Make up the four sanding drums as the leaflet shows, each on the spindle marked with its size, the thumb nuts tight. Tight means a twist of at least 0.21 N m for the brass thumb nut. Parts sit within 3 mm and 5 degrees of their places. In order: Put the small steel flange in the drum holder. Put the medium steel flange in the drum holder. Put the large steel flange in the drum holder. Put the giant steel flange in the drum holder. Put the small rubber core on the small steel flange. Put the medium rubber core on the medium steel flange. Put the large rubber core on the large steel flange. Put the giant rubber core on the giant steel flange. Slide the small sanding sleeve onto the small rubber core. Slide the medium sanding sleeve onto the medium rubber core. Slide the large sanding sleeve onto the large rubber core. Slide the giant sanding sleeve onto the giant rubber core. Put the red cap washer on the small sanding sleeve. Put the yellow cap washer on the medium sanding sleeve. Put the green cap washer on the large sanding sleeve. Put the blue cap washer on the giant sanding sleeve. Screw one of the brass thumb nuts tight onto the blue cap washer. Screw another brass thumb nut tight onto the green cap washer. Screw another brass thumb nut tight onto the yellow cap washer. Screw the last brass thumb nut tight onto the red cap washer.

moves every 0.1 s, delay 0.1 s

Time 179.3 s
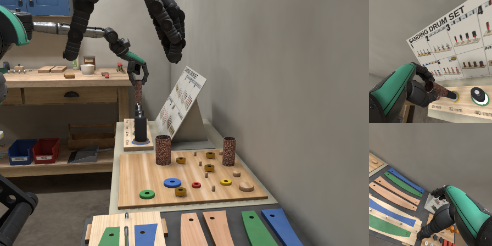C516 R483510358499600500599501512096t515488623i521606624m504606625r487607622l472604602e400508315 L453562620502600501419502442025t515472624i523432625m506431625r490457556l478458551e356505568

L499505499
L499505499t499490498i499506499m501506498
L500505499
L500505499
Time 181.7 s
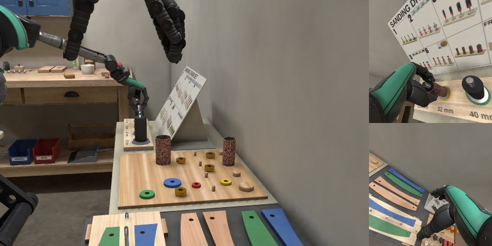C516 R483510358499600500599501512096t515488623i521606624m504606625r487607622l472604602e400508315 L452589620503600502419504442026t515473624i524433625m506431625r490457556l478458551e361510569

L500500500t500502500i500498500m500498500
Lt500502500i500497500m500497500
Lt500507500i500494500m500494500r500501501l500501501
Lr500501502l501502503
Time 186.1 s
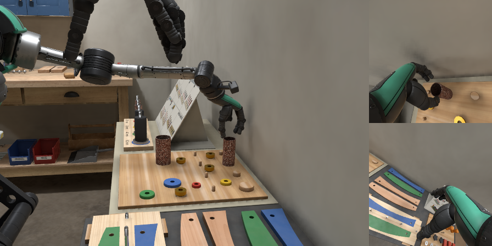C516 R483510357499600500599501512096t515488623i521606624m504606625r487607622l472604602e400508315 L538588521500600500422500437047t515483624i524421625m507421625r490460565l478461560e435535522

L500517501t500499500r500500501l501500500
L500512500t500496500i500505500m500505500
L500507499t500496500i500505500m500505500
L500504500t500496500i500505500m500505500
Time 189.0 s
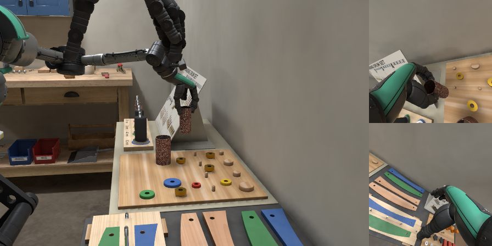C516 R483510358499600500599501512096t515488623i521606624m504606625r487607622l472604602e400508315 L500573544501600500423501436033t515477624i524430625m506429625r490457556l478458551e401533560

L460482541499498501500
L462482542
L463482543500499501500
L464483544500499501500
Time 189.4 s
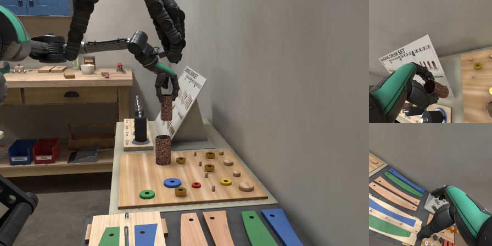C516 R483510358499600500599501512096t515488623i521606624m504606625r487607622l472604602e400508315 L484565561501600500425501434033t515477624i524430625m506429625r490457556l478458551e382524568

L465482545
L465483545499499501500
L466485545
L466489544500499500500e469478495
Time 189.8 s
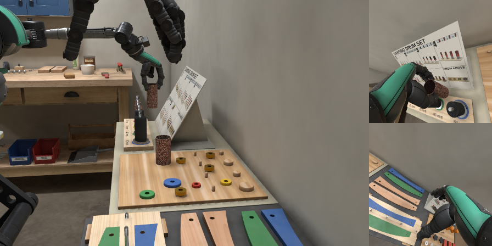C516 R483510358499600500599501512096t515488623i521606624m504606625r487607622l472604602e400508315 L470558579500600500425500434033t515477624i524430625m506429625r490457556l478458551e365511569

L470496538500499500500e473482494
L478506527e484490496
L488513516e493496498
L496508507e497498499
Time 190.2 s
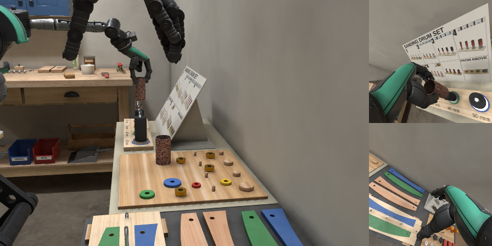C516 R483510358499600500599501512096t515488623i521606624m504606625r487607622l472604602e400508315 L458557594500600500426500433033t515477624i524430625m506429625r490457556l478458551e354504567

L499503502
hold
hold
hold
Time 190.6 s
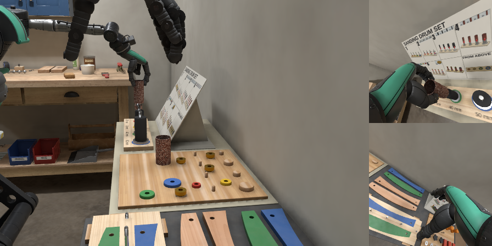C516 R483510358499600500599501512096t515488623i521606624m504606625r487607622l472604602e400508315 L457559596500600500426500433033t515477624i524430625m506429625r490457556l478458551e354503567

hold
L500502499
L500504499
L500505499
L500505500
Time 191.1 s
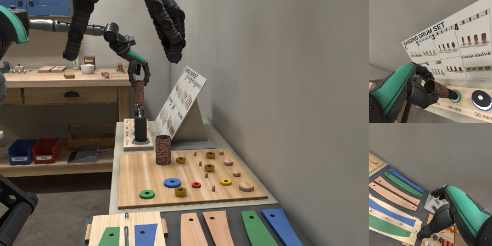C516 R483510358499600500599501512096t515488623i521606624m504606625r487607622l472604602e400508315 L457559596500600500426500433033t515477624i524430625m506429625r490457556l478458551e354503567

L500506499500500499500
L500506499
L499505499t500488497m501506498
L500505500
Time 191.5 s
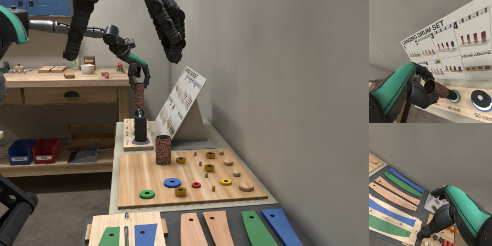C516 R483510358499600500599501512096t515488623i521606624m504606625r487607622l472604602e400508315 L457562596501600500426501433033t515477624i524430625m506429625r490457556l478458551e354503567

L500505500
L500506499
L500506499
L500505500
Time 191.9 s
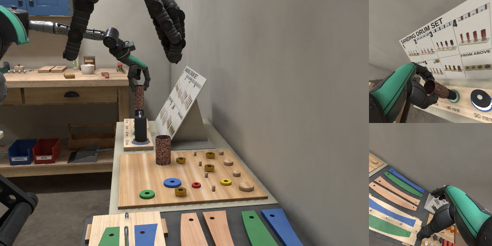C516 R483510358499600500599501512096t515488623i521606624m504606625r487607622l472604602e400508315 L457564596501600500426501433033t515478624i524430625m507429625r490457556l478458551e354503567

L500504500
L500504500
L500504500
L500504500
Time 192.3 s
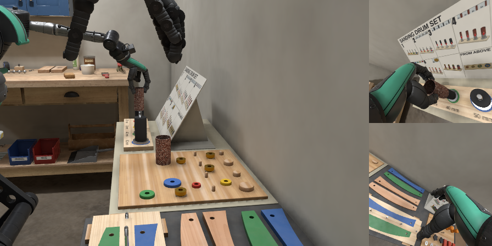C516 R483510358499600500599501512096t515488623i521606624m504606625r487607622l472604602e400508315 L457566596501600500426501433033t514478624i524430625m507429625r490457556l478458551e354503567

L500504500
L500505500
hold
hold
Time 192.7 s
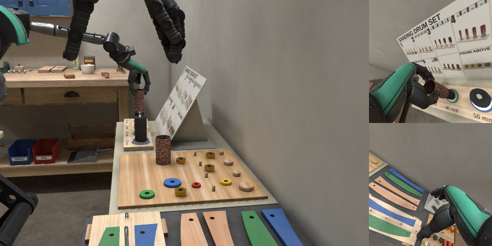C516 R483510358499600500599501512096t515488623i521606624m504606625r487607622l472604602e400508315 L457568595501600500426501433033t514478624i524430625m507429625r490457556l478458551e354504567

hold
L499507500
L499515500
L500525499
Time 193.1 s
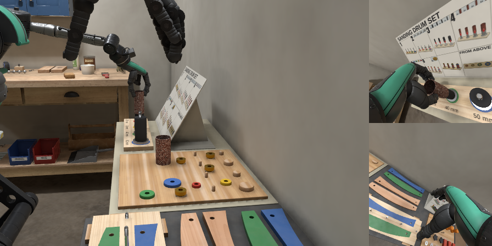C516 R483510357499600500599501512096t515488623i521606624m504606625r487607622l472604602e400508315 L457570596501600500426501433033t514478624i524430625m507429625r490457556l478458551e355504567

L501530500t502488498
L501533500500500499500
L500531500
L500524499
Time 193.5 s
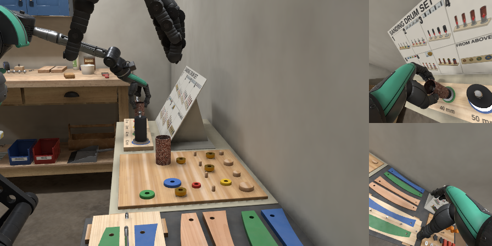C516 R483510358499600500599501512096t515488623i521606624m504606625r487607622l472604602e400508315 L457583596501600500426501433033t515478624i524430625m507429625r490457556l478458551e357506568

L500517499t501491498i499504499m499504499
L500509500t500497500i500501500m500502500
Lt500501500i500499500m500499500
L500500500t500501500i500499500m501499500
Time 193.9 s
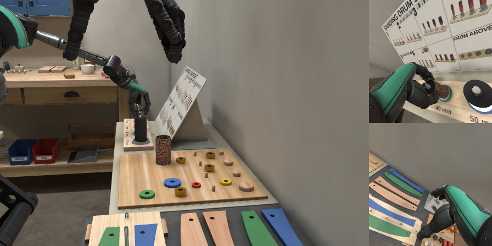C516 R483510358499600500599501512096t515488623i521606624m504606625r487607622l472604602e400508315 L457589595501600500426501433034t515479624i524430625m506429625r490457556l478458551e359508569

Lt500502500i500498500m500498500
Lt500502500i500497500m500497500
Lt500505500i500494500m500494500r500501501l500501501
Lt500505500i500493500r500501502
Li500495500m500496500r500502506l501502505
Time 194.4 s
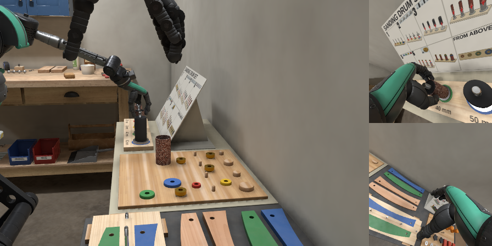C516 R483510358499600500599501512096t515488623i521606624m504606625r487607622l472604602e400508315 L457589595502600500426501433041t515482624i524426625m507425625r490457556l478458551e359508569

Lr500501504l500501503
L500496500t500502500i500498500m500498500r500501507l501502506
L500485499t500506500i500494500m500494500r500501505
L501474494l501501504
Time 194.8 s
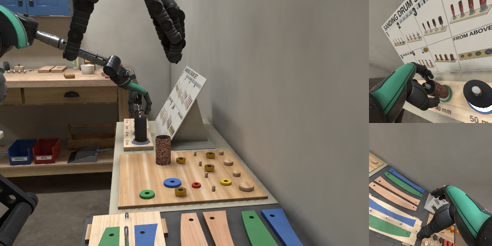C516 R483510358499600500599501512096t515488623i521606624m504606625r487607622l472604602e400508315 L457589595501600500426501433050t515486624i524421625m507421625r490459561l478460555e359508569

L502468481
L505470466500501501500r500500501
L506480454
L508491448500502500500
